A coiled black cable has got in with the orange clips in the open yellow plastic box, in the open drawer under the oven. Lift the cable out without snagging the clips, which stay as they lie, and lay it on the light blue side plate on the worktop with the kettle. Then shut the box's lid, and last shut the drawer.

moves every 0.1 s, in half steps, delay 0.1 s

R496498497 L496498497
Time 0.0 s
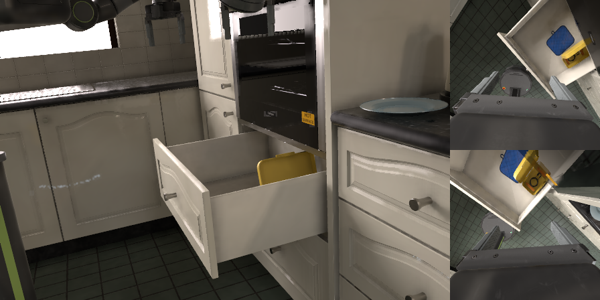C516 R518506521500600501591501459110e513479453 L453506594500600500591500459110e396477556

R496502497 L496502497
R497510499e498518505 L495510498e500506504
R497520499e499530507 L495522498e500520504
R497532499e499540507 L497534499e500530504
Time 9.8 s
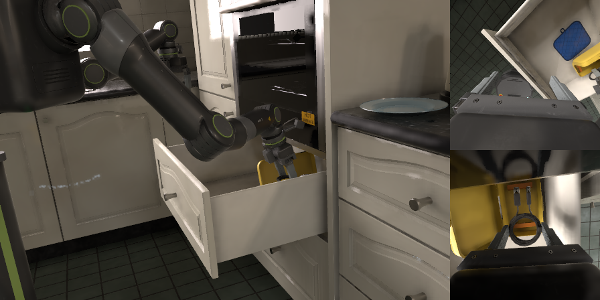C516 R540611532527596511533502406069e488556465 L453550594500600500591500459110e396521556

R438428445502512508500
R444424444502512508500
R451418440501514506500
R463414438497516506500
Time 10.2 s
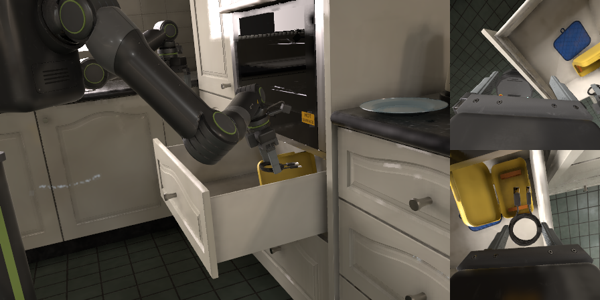C516 R526593518523597511522506403069e492549443 L453550594500600500591500459110e396521556

R477410437490518508500
R492408436484522504500
R505406435479526503500
R518406437476528502500
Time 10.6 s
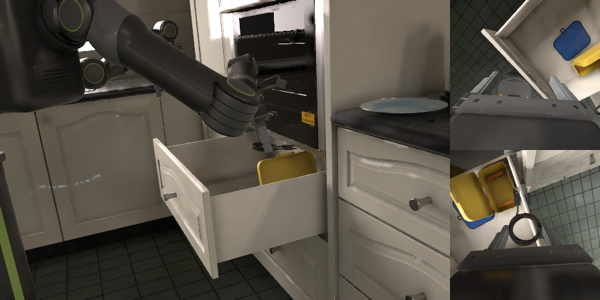C516 R524573504521598497506496400069e504530434 L453550594500600500591500459110e396521556

R531406440476526502500
R542410440476526502500
R553416439478526501500
R566428441482518496500
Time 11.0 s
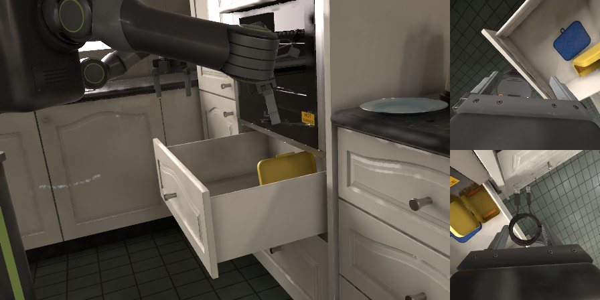C516 R533555491517596476487478403069e513505432 L453550594500600500591500459110e396521556

R575440442484508493500
R587452447491496489500
R595466452498486485500
R599478456501480481500
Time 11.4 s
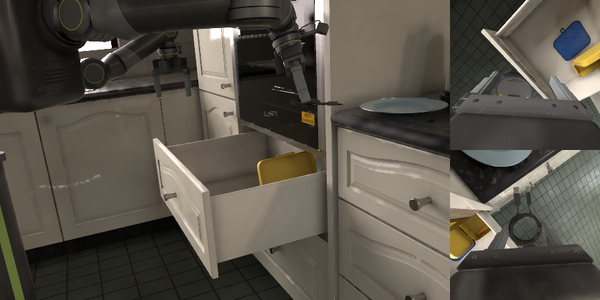C516 R552545480524592470486473405069e514482429 L453550594500600500591500459110e396521556

R601484460501478481500
R605488467501476481500
R607488475503476480500
R604488490511480487500
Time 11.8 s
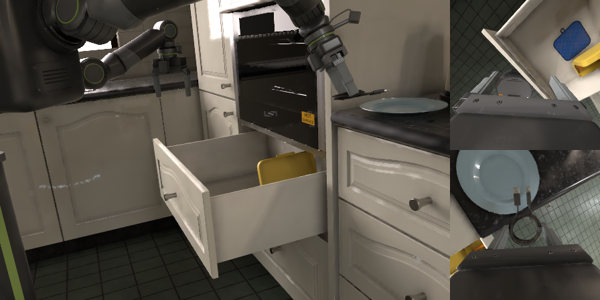C516 R573543474539589475497474403069e513472429 L453550594500600500591500459110e396521556

R597486506519482497500
R581486522524486503500
R563486536527490508500
R540490540523492508500
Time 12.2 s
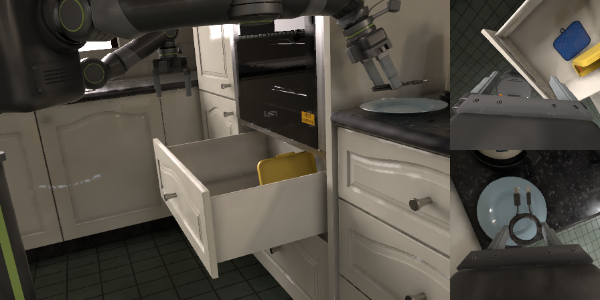C516 R596539477540591496509492401069e516491434 L453549594500600500591500459110e396521556

R520494532516494505500
R507494517510496501500 L495498498
R498496505
hold
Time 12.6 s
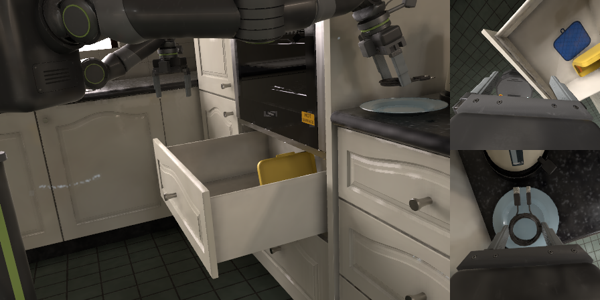C516 R600538482538592505512500401069e517494439 L453550594500600500591500459110e396521556

hold
R495498498
hold
R496508497
R498526496
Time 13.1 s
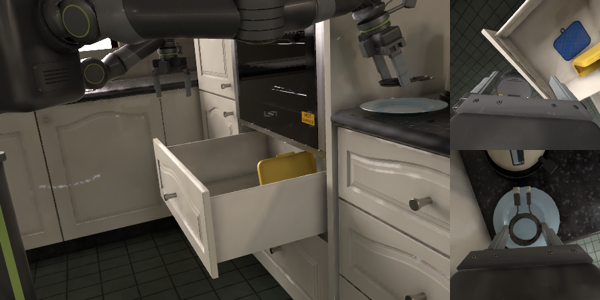C516 R600539482538592505512500401069e517495439 L453550594500600500591500459110e396521556

R498540496
R498544496
R498536496
R496526497
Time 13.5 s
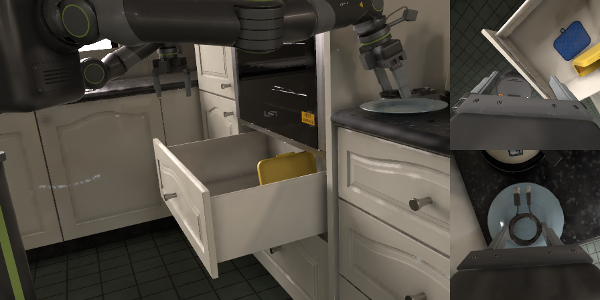C516 R600548482538592505512500401069e517501440 L453550594500600500591500459110e396521556

R496516497
R495514498
R494512497
hold
